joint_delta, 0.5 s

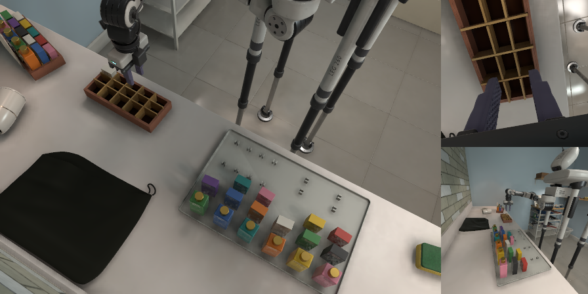R joints 89 97 -80 114 -79 97 -75, 617 -229 138, 0 -1 -100, -98 -20 0, 33. Torso joints 631. Base. Camera 940 339 901, -37 -28 -89, -67 74 5

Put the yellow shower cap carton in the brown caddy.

R395521512617538472724500 B500500500
